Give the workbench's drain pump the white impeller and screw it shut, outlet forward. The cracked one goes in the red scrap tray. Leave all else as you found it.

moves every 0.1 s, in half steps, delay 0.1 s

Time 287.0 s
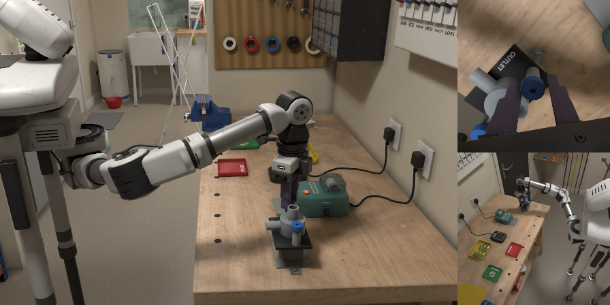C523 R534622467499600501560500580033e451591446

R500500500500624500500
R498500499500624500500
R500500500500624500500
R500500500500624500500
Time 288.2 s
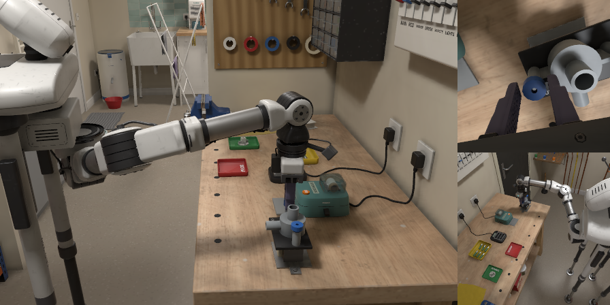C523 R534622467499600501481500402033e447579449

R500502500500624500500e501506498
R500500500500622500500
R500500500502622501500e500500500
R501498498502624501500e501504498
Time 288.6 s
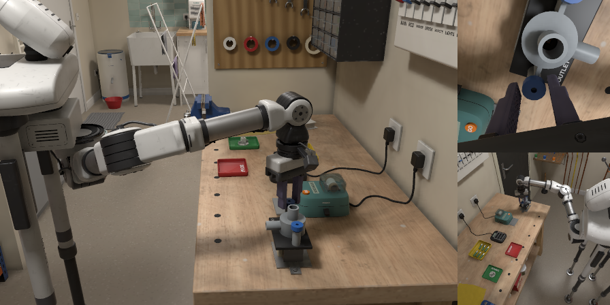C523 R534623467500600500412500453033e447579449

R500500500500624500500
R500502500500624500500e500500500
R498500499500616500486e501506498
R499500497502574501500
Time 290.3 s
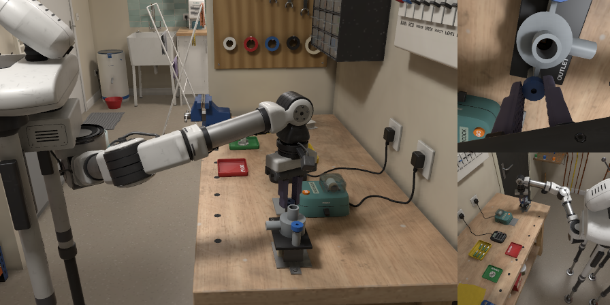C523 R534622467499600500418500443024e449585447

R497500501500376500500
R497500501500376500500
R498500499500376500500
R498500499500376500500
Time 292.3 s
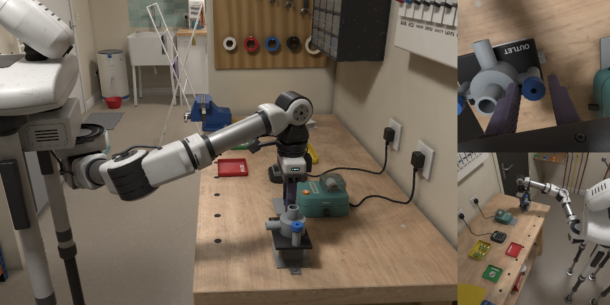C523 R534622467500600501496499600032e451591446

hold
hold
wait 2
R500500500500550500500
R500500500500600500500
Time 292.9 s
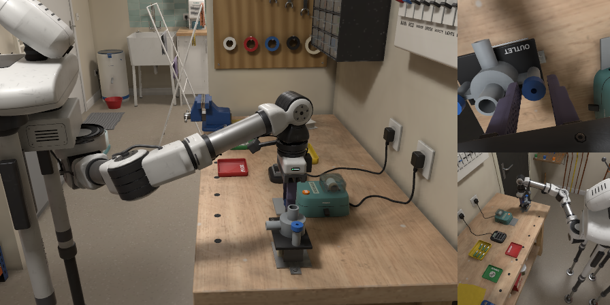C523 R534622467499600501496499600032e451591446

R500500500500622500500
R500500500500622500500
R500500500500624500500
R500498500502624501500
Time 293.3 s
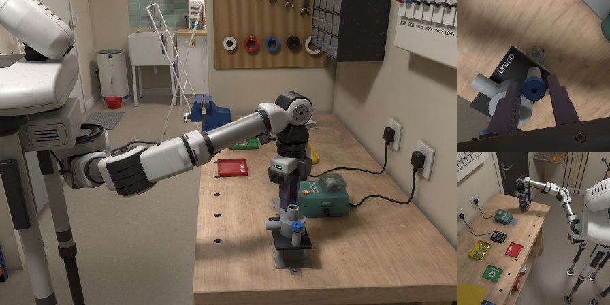C523 R534622467499600500568500573032e450588446

R500498500502624501500
R500500500500624500500
R500500500500624500500
R500500500500622500500
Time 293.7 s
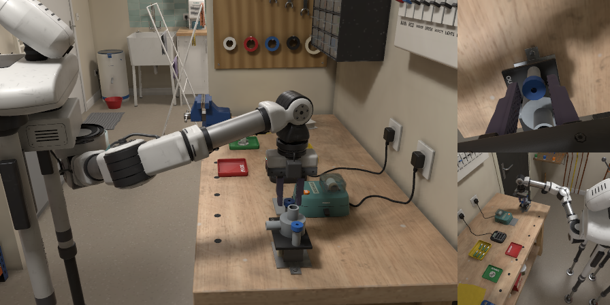C523 R534622467499600500600501492032e449585447

R501500498500622500500e490472508
R500500500500624500500
R500498500500624500500e495486504
R500500500500624500500e498502499
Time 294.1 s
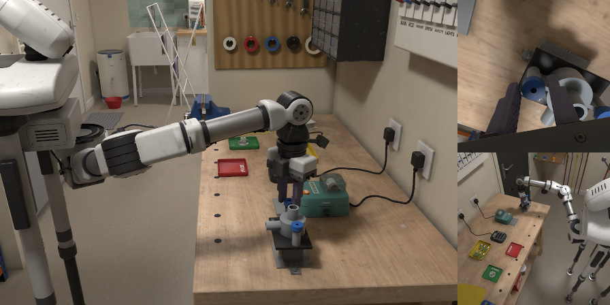C523 R534622467499600500556501417032e448579449

R500502500500624500500
R500500500500624500500e498502499
R500498500500622500500
R500502500502622501500e500500500
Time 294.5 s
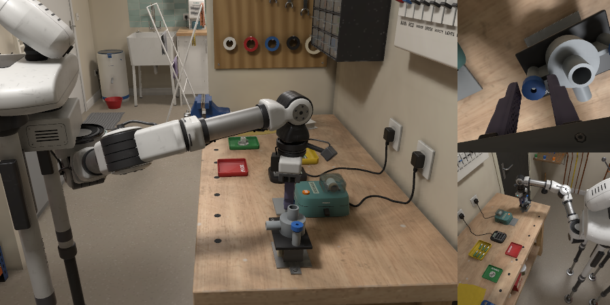C523 R534622467499600500470500405032e447579449

R500500500500624500500e501504498
R500500500500624500500
R500500500500624500500e500502500
R500500500500624500500e501504498
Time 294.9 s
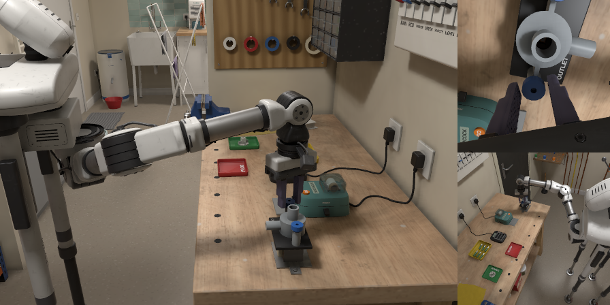C523 R534622467499600500407499464032e447579449

R500500500500624500500
R500500500500616500486
R500500500500574500500
hold
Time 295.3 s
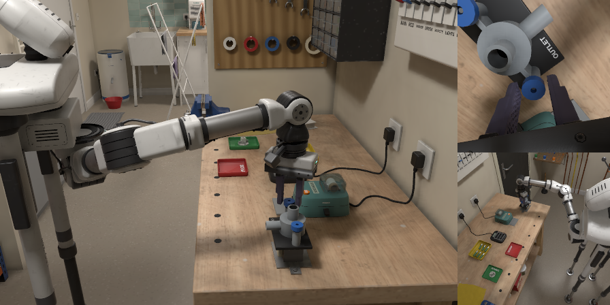C523 R534622467499600500413499549032e447577449

R500500500500504500500
R500500500500492500500
R500500500500450500500
R500500500500404500491
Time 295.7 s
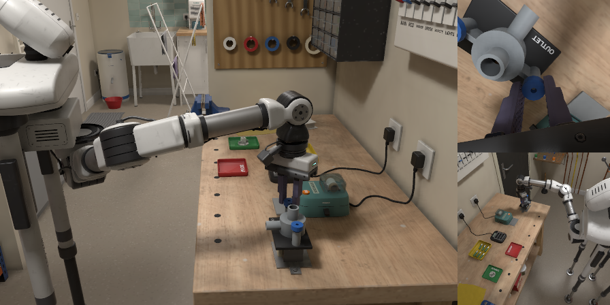C523 R534622467499600500418499558024e447577450

R500500500500382500500
R500500500500378500500
R500500500500376500500
R500500500500376500500
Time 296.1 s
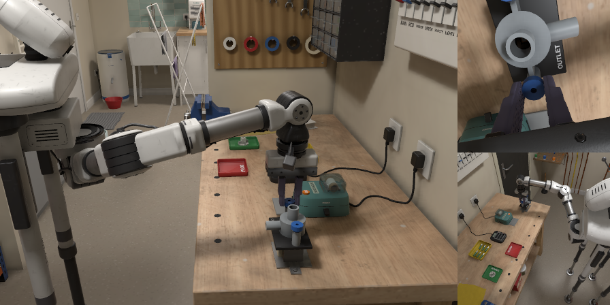C523 R534622467499600500401499484024e448581448

R500500500500376500500
R500500500500376500500
R500500500500376500500
R500500500500376500500
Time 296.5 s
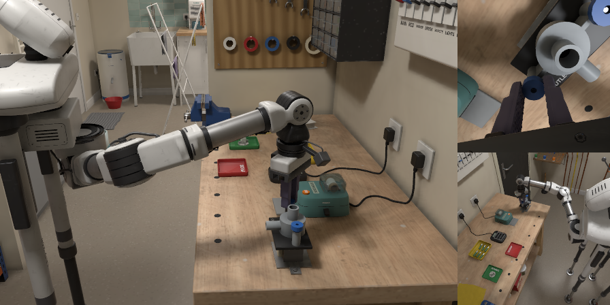C523 R534622467499600501451500413024e449585447

R500500500498376499500
R500500500499376497500
R500500500501376498500
R500500500500376500500e502504501
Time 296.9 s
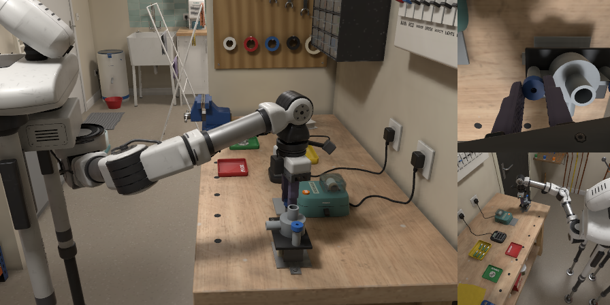C523 R534622467499600500538501407024e450588446

R500500500498376499500e499494502
R500500500498376499500
R500500500498378499500
R500500500500378500500e501506498
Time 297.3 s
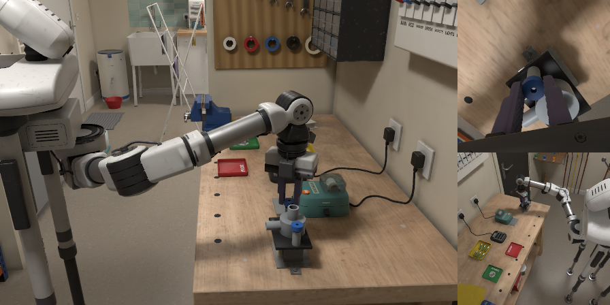C523 R534622467499600500596501472024e451589446

R500500500500376500500e496494500
R500500500500376500500
R500500500500376500500
R500500500501376498500
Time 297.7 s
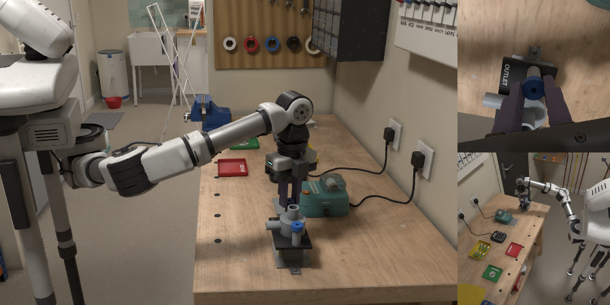C523 R534622467499600500582501557024e451589446

R500500500501376498500
R500500500500384500510
R500500500500426500508
R500500500500472500500
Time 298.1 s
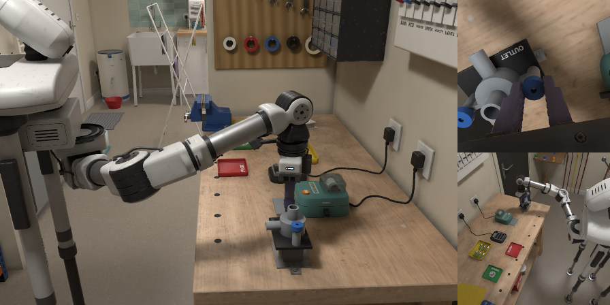C523 R534622467499600500509500600024e452592446

hold
hold
hold
hold
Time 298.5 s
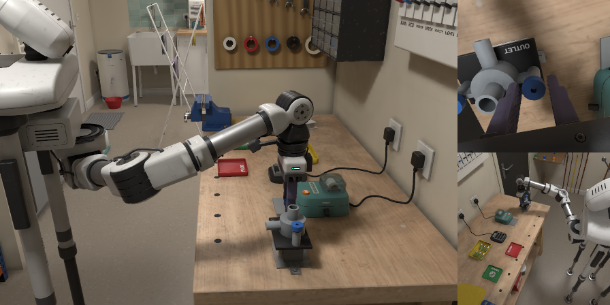C523 R534622467499600500496500600032e452593446

hold
R500500500500550500500e486466503
R500500500500598500500
R498496499500622500500
R500500500501622498500
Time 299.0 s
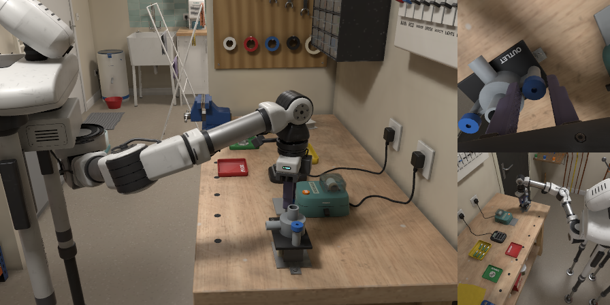C523 R534622467499600500540500592032e450588446

R500500500500624500500
R500500500502624501500
R500500500502624501500
R500500500500624500500
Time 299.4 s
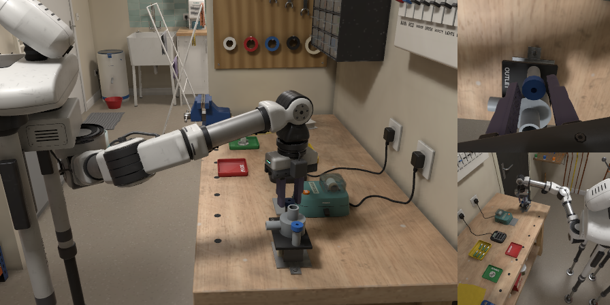C523 R534622467499600501597501525032e449584447

R500500500500624500500
R500500500500622500500
R500500500500622500500
R500498500500624500500
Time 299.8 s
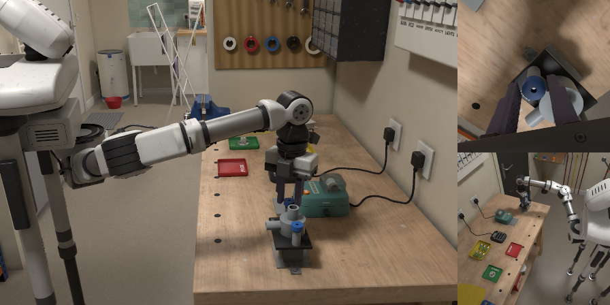C523 R534622467499600500580501441032e448580448

R500498500500624500500e496492502
R501500498500624500500e502508497
R500502500500624500500e502508497
R500502500500624500500e500502500
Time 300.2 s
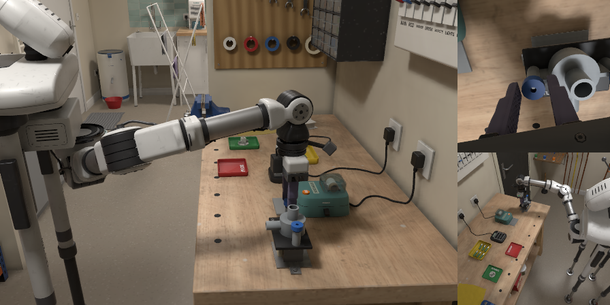C523 R534622467499600500503500400032e447579449

R500500500500624500500e501504498
R500500500500624500500
R500500500502622501500e498502499
R500498500500622500500e500504500
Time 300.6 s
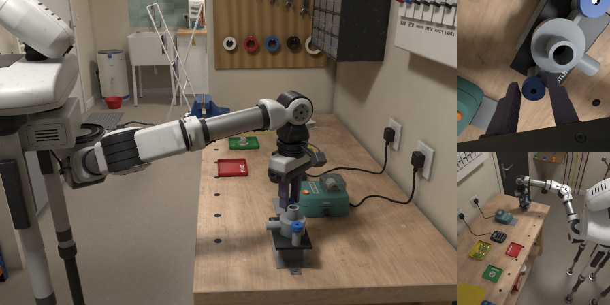C523 R534622467499600500424500435032e447579449

R500500500500624500500
R499500502500624500500e501502498
R500500500500624500500
R501502498502616501486
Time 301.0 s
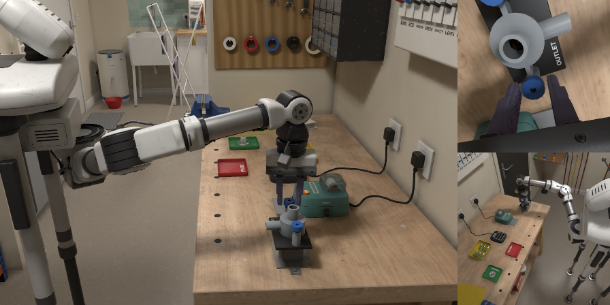C523 R534622467500600500402499519032e447579449

R500500500500574500500
R500498500500528500500
hold
hold
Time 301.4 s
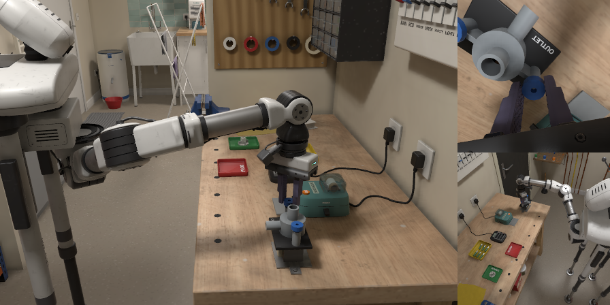C523 R534622467499600500419499559025e447577450

hold
R500500500500492500500
R500500500500450500490
R500500500500404500500
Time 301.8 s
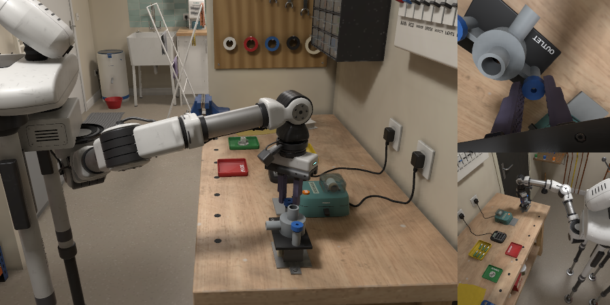C523 R534622467499600500416499554025e447577450

R500500500500382500500
R500500500500378500500
R500500500500376500500
R500500500500376500500
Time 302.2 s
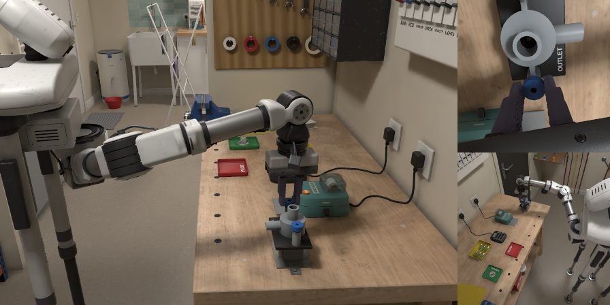C523 R534622467499600501404499473025e448581448

R500500500498376499500
R500500500501376498500
R500500500500376500500
R500500500498376499500
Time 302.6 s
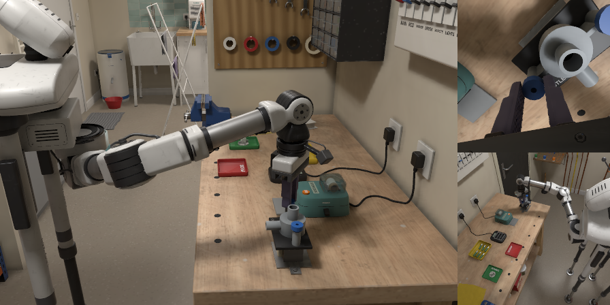C523 R534622467499600500461500408025e449585447

R500500500501376498500
R500500500500376500500
R500500500498376499500
R500500500500376500500e496498500
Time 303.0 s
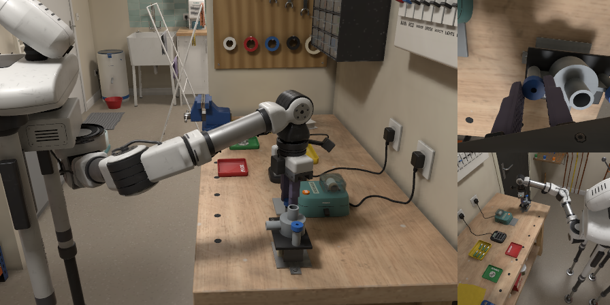C523 R534622467499600500548501412025e451589446

R500500500500378500500
R499500497499378497500
R501500498499376497500
R501500498498376499500e497494501
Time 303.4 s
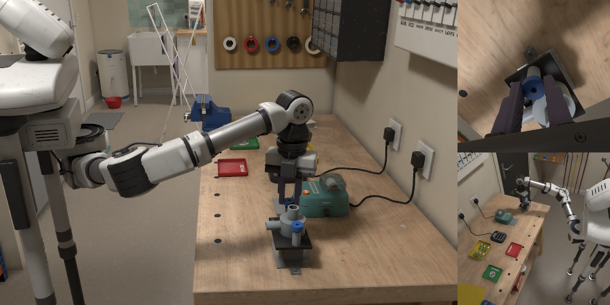C523 R534622467499600501598501482025e451589446

R500500500498376499500
R501500498499376497500
R501500498500376500500
R501500498500376500500e495490501
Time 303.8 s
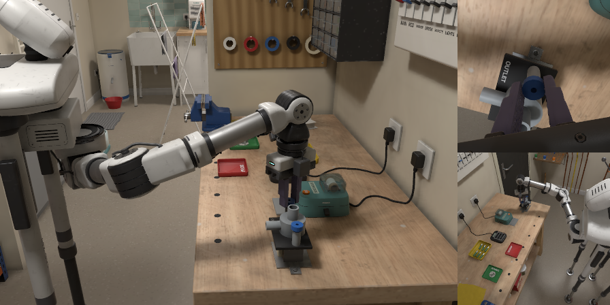C523 R534622467499600500575500566024e451590446

R500500500501376498500
R501500498500386500510
R501500498500426500508
hold
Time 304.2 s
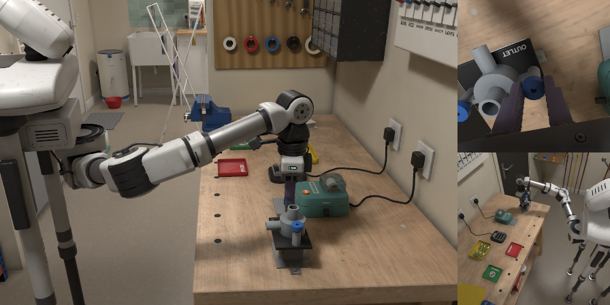C523 R534622467499600500501500600024e451590446

hold
hold
R499500502500500500500
hold
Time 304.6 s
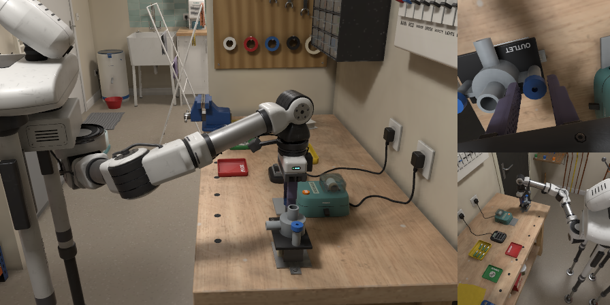C523 R534622467499600500496500600032e451590446

hold
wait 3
R500500500500550500500e495488501
R500500500500600500500
R500500500500622500500
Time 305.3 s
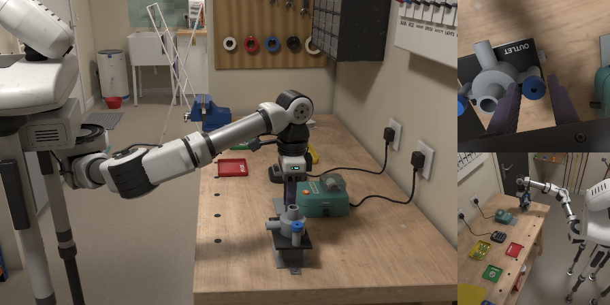C523 R534622467499600501509500600032e451589446

R500500500500622500500
R500500500500624500500
R500500500500624500500
R500500500500624500500
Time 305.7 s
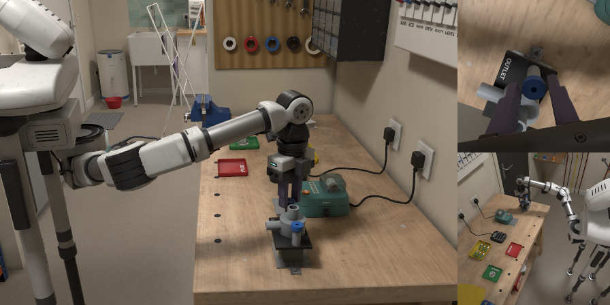C523 R534622467499600500583501556032e450586447

R500500500501624498500
R500500500501622498500
R500500500502622501500
R500500500502624501500e494472510
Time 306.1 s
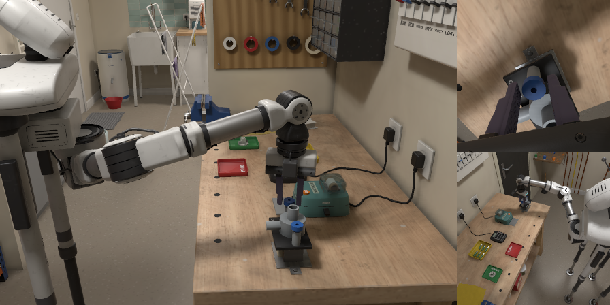C523 R534622467500600500595500470032e448582448

R500500500500624500500e495484504
R500500500500624500500e500498500
R500502500500624500500
R500500500500624500500e500502500
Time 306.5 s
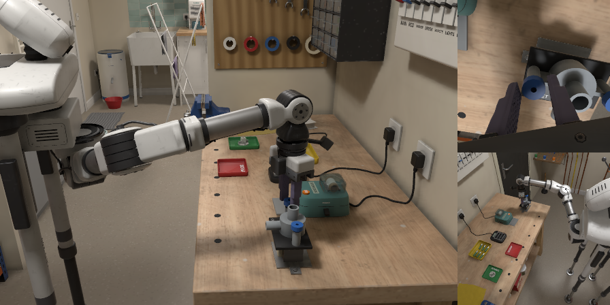C523 R534622467499600500536501407032e447579449

R500498500500622500500
R500500500502622501500e500502500
R500500500500624500500e501502498
R500500500500624500500
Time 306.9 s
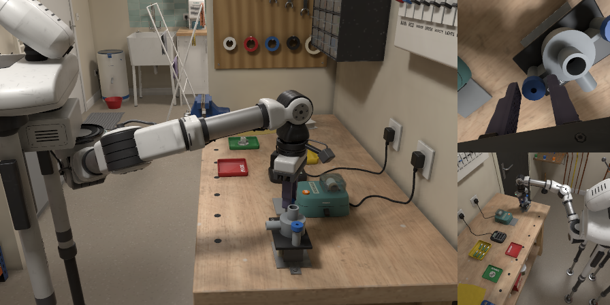C523 R534622467499600501450500413032e447578449

R500500500500616500468e501504498
R500500500500574500500
R501502498500528500500
R500500500
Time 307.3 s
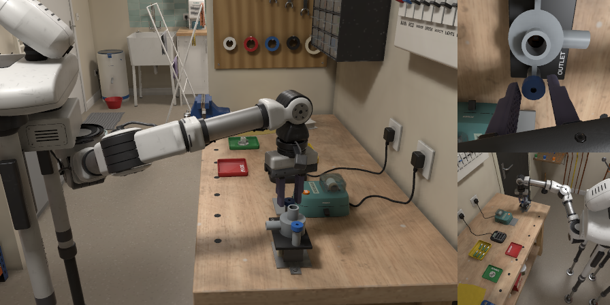C523 R534622467500600500404500472032e447579449

hold
hold
R500500500500492500500
R500500500500450500500
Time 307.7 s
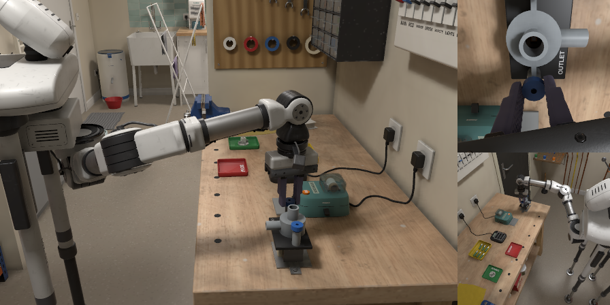C523 R534622467500600500404500474025e447579449

R500500500500406500500
R500500500500382500500
R500500500500378500500
R500500500500376500500
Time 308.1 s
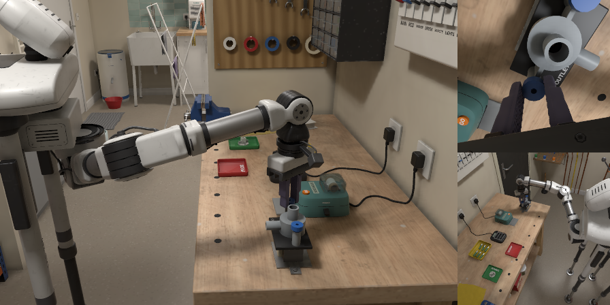C523 R534622467499600500433500426025e448582448

R500500500500376500500
R498500499498376499500
R498500499500376500500
R498500499500376500500
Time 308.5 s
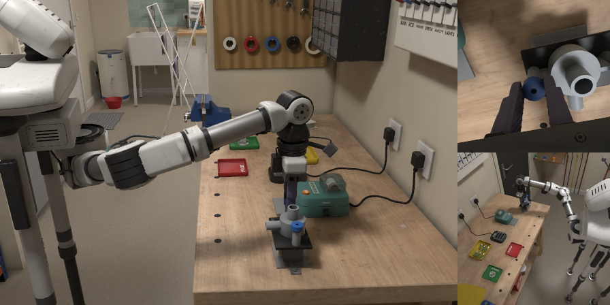C523 R534622467499600500516501401025e450586447

R498500499498376499500
R498500499498376499500
R498500499498376499500e498498499
R499500497498378499500
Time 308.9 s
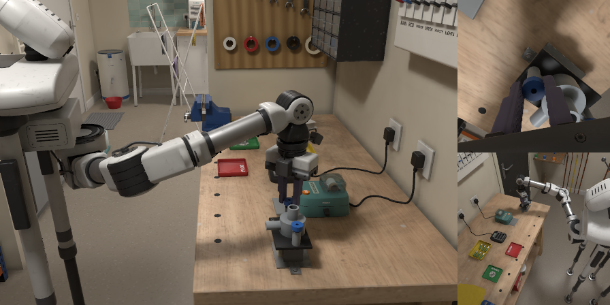C523 R534622467499600501587501451025e451589446

R499500497498378499500
R499500497499376497500
R501498498499376497500e496490500
R501496498498376499500
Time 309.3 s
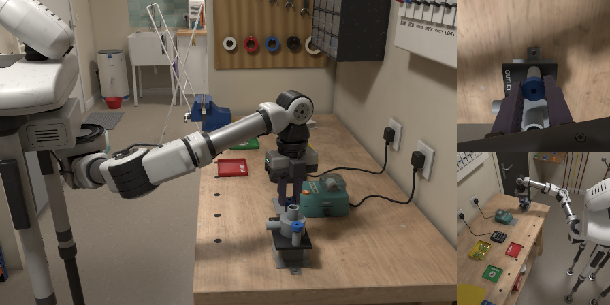C523 R534622467499600501593501538025e451591446

R501494498499376497500
R501492498501376498500
R501494498500386500500
R500498500498426499500
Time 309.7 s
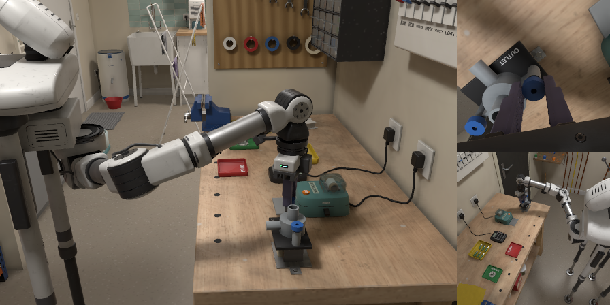C523 R534621467500600501528499596025e451590446

R500498500498472499500
hold
hold
R500486500500502500500
